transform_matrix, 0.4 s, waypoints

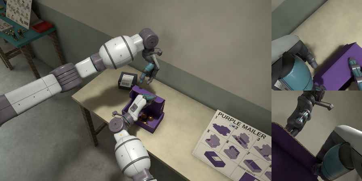R 800 -22 1006, 91 -26 -32, 33 -1 94, 0, tips 21 51 152, 25 68 156, 8 56 79. L 847 76 1046, -61 -1 -79, -78 14 61, 31, tips 21 -23 153, 22 -93 155, 8 -55 93. Base. Camera 224 -346 1809, 52 41 -75, 64 -76 3
right matrix: 0.251 0.331 0.910 0.800 0.965 -0.012 -0.262 -0.022 -0.075 0.944 -0.322 1.006; gripper: 0.000; thumb: 0.021 0.051 0.152; index: 0.025 0.068 0.156; middle: 0.008 0.056 0.079
left matrix: -0.109 -0.783 -0.612 0.847 -0.990 0.144 -0.007 0.076 0.094 0.605 -0.790 1.046; gripper: 0.031; thumb: 0.021 -0.023 0.153; index: 0.022 -0.093 0.155; middle: 0.008 -0.055 0.093
base: 0.000 0.000 0.000

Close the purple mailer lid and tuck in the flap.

right matrix: 0.259 0.249 0.933 0.798 0.964 -0.001 -0.268 -0.021 -0.066 0.968 -0.241 0.984; thumb: 0.026 0.082 0.137; index: 0.032 0.030 0.136; middle: 0.008 0.055 0.080
left matrix: -0.112 -0.787 -0.606 0.837 -0.989 0.146 -0.006 0.033 0.093 0.599 -0.795 1.026; index: 0.022 -0.092 0.155
